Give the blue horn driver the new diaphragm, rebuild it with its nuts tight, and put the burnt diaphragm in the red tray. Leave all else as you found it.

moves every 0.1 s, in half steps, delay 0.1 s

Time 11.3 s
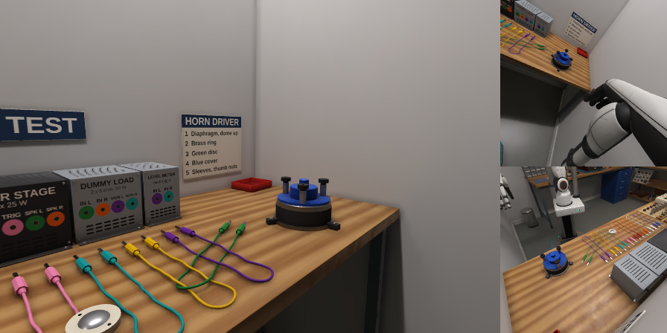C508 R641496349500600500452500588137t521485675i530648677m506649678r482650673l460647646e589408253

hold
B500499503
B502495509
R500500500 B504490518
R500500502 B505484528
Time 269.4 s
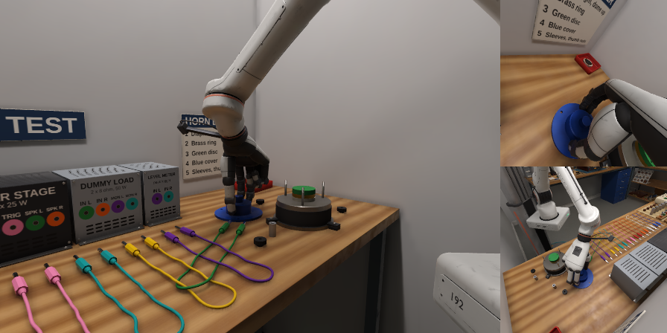C508 R493550435501600500531500595076t521518677i534615678m509615678r486557594l470556584e553427348

hold
Rt500506500i500494500m500494500
Rt500511500i500489500m500489500
Rt500512500i500488500m500489500
Rt500506499i500499499m500499499r500500499
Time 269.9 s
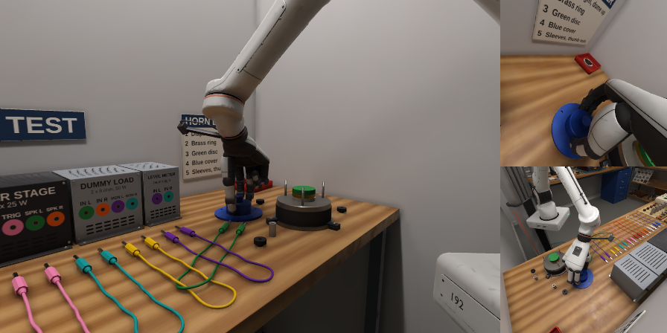C508 R493550435500600500531500595064t521523677i534608678m509608678r486557594l470556584e553427348

Rt501517497i499495499m499495498r500500496l500500497
Rt502529494i498489498m499490497l501500496
Rt502529494i498486498m499487497r500500496
R501496499t502531493i498482497m500483496r500500496l501501496
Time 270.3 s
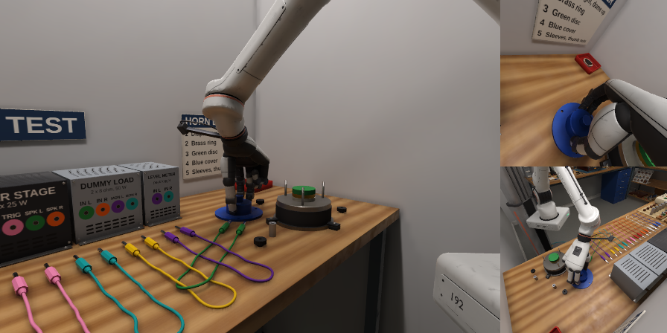C508 R493550435500600500531500595062t522526676i534609678m508609678r486557590l470556581e553427348

R501486499r500500496
R501470499r500501496l500501497
R503442497500502500500r500501496l500501497
R507416499500506500500
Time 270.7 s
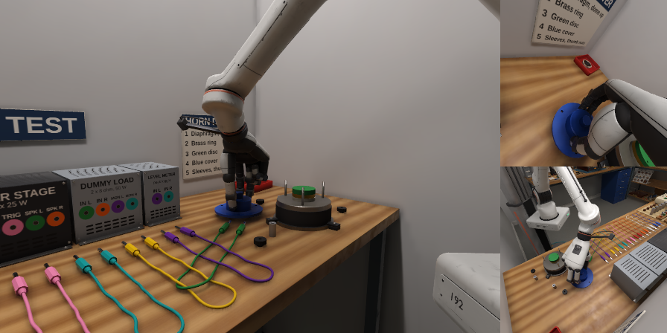C508 R493546435501600500531500595061t522526677i534608678m509608678r486558585l470557577e553426347

R517398498500508500500r499501496l500501497
R533396494500512500500
R555408489499514501500
R575426486499516499500r500502498l500501499
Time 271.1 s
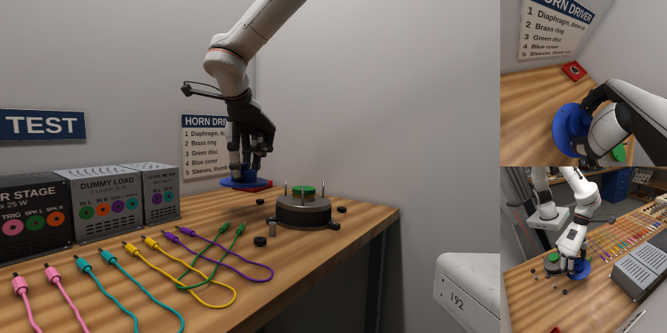C508 R498526434500600501538500592061t522526677i534608678m509608678r486558581l469559573e561420342

R594450480499516499500
R601476473499516499500
R603492469499514499500
R600502466499514499500
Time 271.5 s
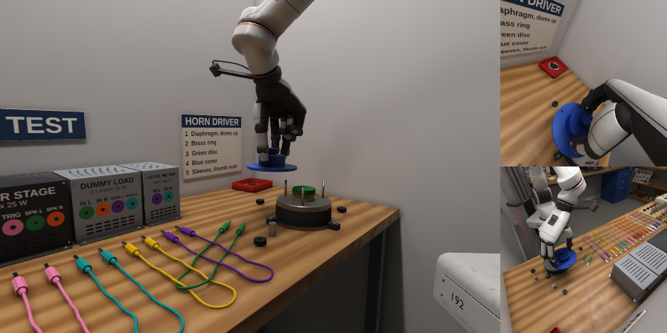C508 R518517430499600500549500587061t522526677i534608678m509608678r486560580l469559573e573413334

R582512467500510497500
R564522472500508497500
R537526484
R516526493
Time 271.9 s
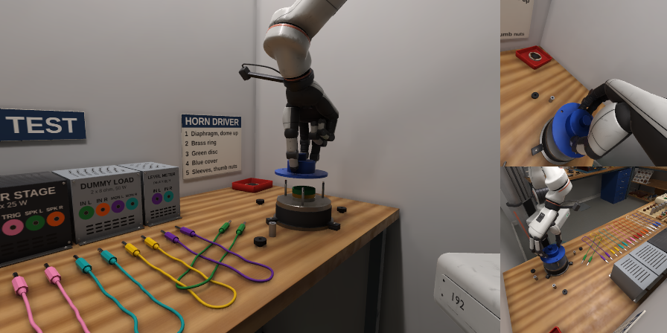C508 R533520424499600500554500584061t522526677i534608678m509608678r486560580l469559573e583409326

R501516499
hold
R501498499500502500500
R501496499
